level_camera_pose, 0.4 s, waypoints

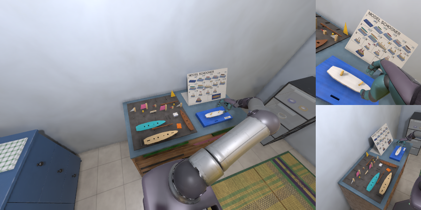R 535 703 594, -16 99 6, -29 -10 95, 52, tips 15 14 124, 23 81 125, 6 81 125, -10 40 65, -21 39 59. Base. Head -16 47. Camera 812, 0 74 67, 100 0 0
R634676399484599506471490595052t500500500i500500500m500500500r500500500l500500500 B500500500 E500500

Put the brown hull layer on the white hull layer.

R633675398484599506471490595058t500497500i500502500m500503500 B500492500
